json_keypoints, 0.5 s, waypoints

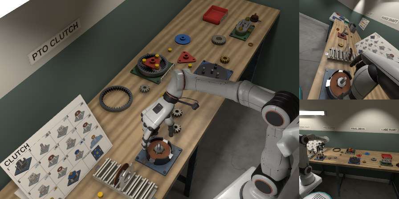R 478 229 113, -11 5 -99, 10 99 4, 80, tips 21 -2 176, 21 135 178, 9 62 106, -14 57 94, -30 56 85. Base. Camera -159 778 1275, 53 -42 -73, -62 -78 0
{"arm": {"points": [491.1, 223.6, 232.0, 472.5, 180.0, 111.0, 482.9, 279.0, 114.8], "thumb": [21.3, -2.3, 176.3], "index": [21.1, 135.3, 177.8], "middle": [8.7, 61.9, 105.7], "ring": [-14.0, 57.3, 93.8], "little": [-30.4, 55.6, 84.9]}, "base": [0.0, 0.0, 0.000]}

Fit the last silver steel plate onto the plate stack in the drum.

{"arm": {"points": [493.8, 229.9, 260.6, 445.2, 210.1, 141.7, 513.6, 282.5, 143.4], "thumb": [21.0, -2.2, 176.3], "index": [21.2, 135.5, 177.8], "middle": [8.7, 61.9, 105.5], "ring": [-14.1, 57.4, 93.7], "little": [-30.1, 55.8, 85.0]}, "base": [0.0, -0.1, 0.000]}
